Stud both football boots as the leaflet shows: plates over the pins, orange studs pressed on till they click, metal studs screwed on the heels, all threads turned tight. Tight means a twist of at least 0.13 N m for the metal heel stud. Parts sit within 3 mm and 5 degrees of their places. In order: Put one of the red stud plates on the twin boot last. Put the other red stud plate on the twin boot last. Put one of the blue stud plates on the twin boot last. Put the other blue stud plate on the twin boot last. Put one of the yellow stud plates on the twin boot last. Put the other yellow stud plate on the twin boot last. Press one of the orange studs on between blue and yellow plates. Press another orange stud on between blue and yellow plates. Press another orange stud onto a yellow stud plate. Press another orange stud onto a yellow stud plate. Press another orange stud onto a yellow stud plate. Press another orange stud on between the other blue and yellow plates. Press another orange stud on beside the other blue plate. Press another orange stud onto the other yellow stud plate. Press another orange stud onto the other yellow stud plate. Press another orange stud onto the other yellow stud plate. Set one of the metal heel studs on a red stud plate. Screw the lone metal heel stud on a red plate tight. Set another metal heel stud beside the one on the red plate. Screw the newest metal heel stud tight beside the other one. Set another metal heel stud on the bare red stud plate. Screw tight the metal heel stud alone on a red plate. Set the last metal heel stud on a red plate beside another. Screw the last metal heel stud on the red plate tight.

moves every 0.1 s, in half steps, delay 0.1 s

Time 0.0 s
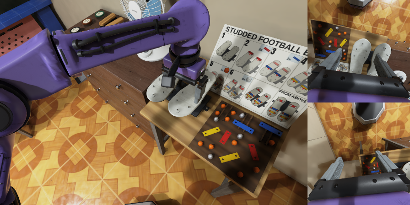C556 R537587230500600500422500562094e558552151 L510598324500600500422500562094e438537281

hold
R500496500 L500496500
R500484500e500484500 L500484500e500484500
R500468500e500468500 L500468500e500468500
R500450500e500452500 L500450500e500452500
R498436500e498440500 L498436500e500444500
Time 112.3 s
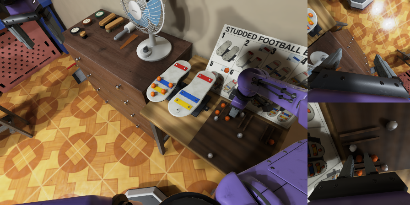C556 R571666341500600500436500424031e569565271 L404568360500600500401500489094e383507279

hold
R498500500502498500469
hold
hold
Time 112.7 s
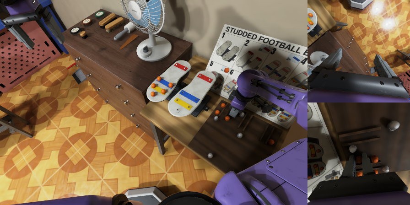C556 R571667341500600500436500423018e569565271 L404568360500600500401500489094e383507279

R500498500500500500500
hold
hold
R500500500
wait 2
R498482500
R498462500
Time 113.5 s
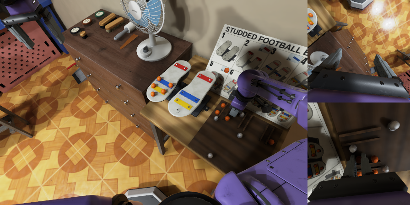C556 R571667341500600500436500423018e569565271 L404568360500600500401500489094e383507279

R492434499
R486414497
R472396496
R458384495
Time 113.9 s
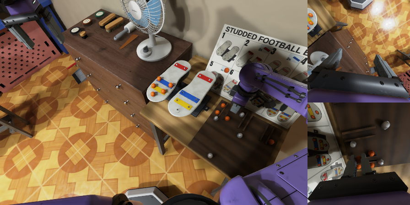C556 R569657341500600501436501423018e571563268 L404568360500600500401500489094e383507279

R438382495
R422386494
R406398493
R394408492
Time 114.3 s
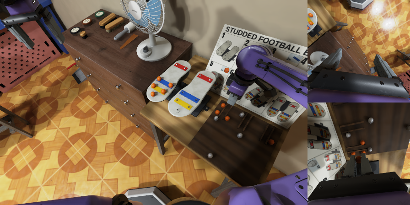C556 R558637340500600501436501423018e574559260 L404568360500600500401500489094e383507279

R384422489
R379434489
R394452490
R412466493
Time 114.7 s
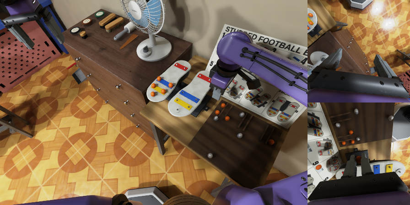C556 R540625339501600501436501423018e573557262 L404568360500600500401500489094e383507279

R416476494
R416482494
R434488493
R460492495
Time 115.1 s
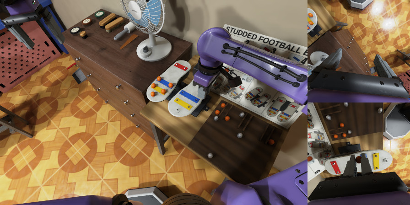C556 R528622338501600500436501423018e571556267 L404568360500600500401500489094e383507279

R484496499
hold
hold
hold
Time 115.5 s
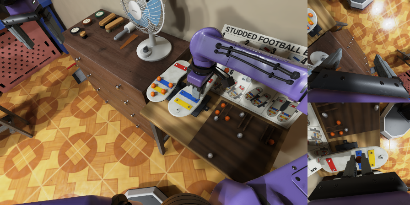C556 R526622338500600500436500423018e571556268 L404568360500600500401500489094e383507279

R500516500
R498530500
R500540498e502512504
R500538500e500514504
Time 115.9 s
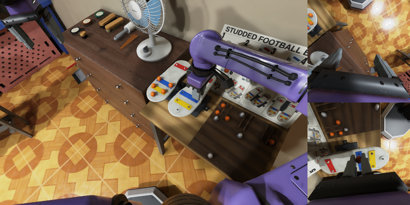C556 R526624338500600500436500423018e571556268 L403568360500600500401500489094e383507279

R502532500
R500524500
R500520500
R498516500
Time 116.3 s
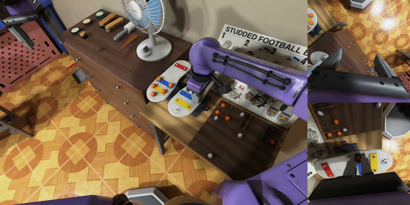C556 R526630338500600500436500423018e571558269 L404568360500600500401500489094e383507279

R500516500
R500514500
hold
R500512498
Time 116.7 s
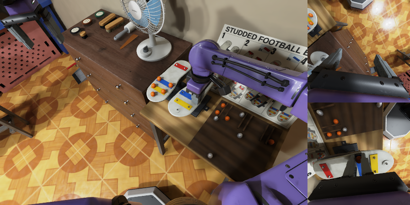C556 R526631338500600501436501423018e571558269 L403568359500600500401500489094e383507279

R500504500
R500496500
hold
hold
